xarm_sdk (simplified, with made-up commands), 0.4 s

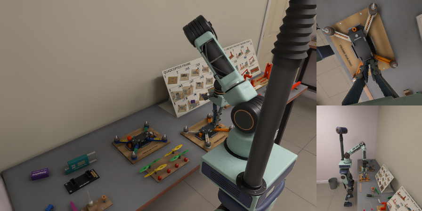R 344 -260 64, 0 0 -100, 99 -15 0, 8. Base. Camera -277 664 833, 66 -54 -53, -64 -77 -1
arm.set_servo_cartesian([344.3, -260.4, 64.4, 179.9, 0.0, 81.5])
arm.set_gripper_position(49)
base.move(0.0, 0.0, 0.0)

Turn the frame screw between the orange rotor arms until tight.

arm.set_servo_cartesian([347.4, -260.1, 64.8, 179.8, 0.0, 100.6])
arm.set_gripper_position(82)
base.move(-0.1, 0.2, 0.0)
